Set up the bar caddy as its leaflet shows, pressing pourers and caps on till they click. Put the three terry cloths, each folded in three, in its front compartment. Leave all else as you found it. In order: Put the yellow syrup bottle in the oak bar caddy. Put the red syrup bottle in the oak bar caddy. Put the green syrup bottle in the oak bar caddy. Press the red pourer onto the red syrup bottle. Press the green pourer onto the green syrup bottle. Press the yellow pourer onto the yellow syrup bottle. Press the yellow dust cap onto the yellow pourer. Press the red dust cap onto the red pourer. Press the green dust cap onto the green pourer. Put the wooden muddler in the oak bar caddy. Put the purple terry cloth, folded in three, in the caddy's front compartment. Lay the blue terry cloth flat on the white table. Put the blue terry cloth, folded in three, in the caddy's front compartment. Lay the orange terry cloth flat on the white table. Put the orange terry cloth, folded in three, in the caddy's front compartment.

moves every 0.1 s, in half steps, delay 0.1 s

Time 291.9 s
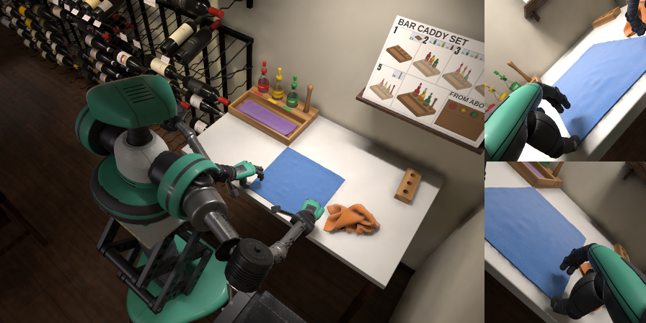C550 R554783413508599515546483587046t515516624i524578626m506578626r490540566l479539559e500694329 L506783454529594517419534452047t515484624i524423625m507422625r490460566l478461560e424737505

R516474523490508507500 L523476518491484514500e508506485
R525480539487510509500 L534478530489480517500e519490485
R530486545487512509500 L539482536487480518500e522484486
R529494543490512507500 L539492536486480516500e520490483
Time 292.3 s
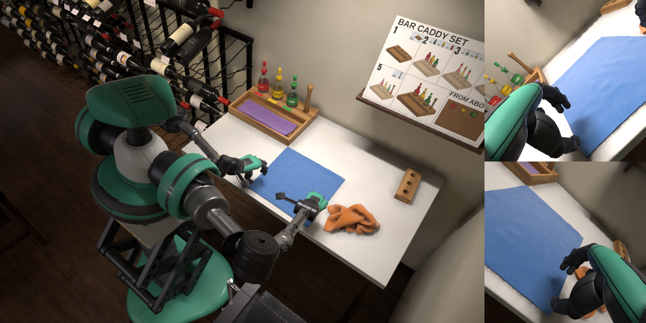C550 R558778419503600507552493585046t515516624i524578626m506578626r490540566l479539559e504690333 L511778458517598513422522441046t515484624i524423625m507422625r490460566l478461560e426738502

R527498538493512504500 L534500532487480514500
R524508533496512502500 L530510527489482513500
R522518529498512501500 L526518525489484510500
R518524527498510501500 L524524524489484510500e512496485
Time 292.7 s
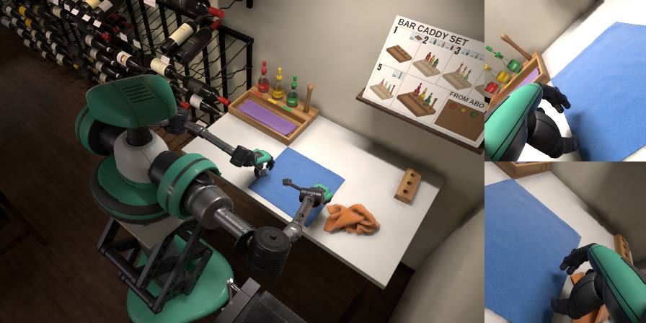C550 R563779426500600502559498580046t515516624i524578626m506578626r490540566l479539559e512696338 L518779464505600506430508429046t515484624i524423625m507422625r490460566l478461560e430736498

R516526521496508502500 L519526519490486507500e514490488
R510520515 L513518516496490505500
L505508506498496501500
R500502500
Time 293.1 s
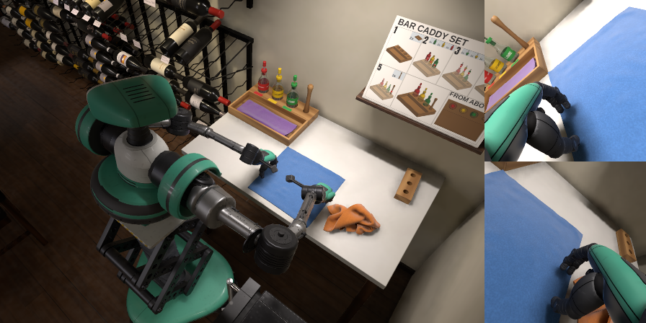C550 R566784430499600500563500578046t515516624i524578626m506578626r490540566l479539559e516701342 L521784468500600500436500423046t515484624i524423625m507422625r490460566l478461560e432735495

hold
hold
R500502500500502500500 L501504502
R500506500 L501508502
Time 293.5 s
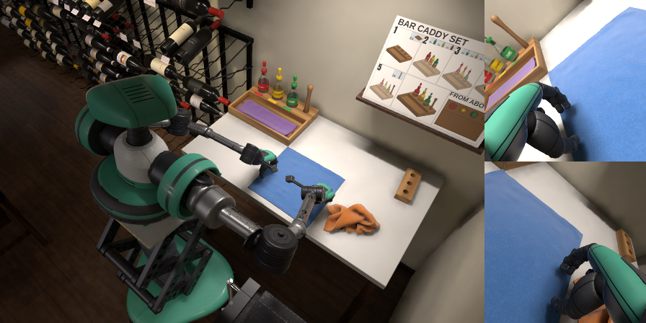C550 R566784430500600500563500577046t515516624i524578626m506578626r490540566l479539559e517701343 L521784468500600500436500423046t515484624i524423625m507422625r490460566l478461560e432735495

R499510498 L500510500
R499512498 L499510498
R497512499 L499512498
R498510501 L500512500
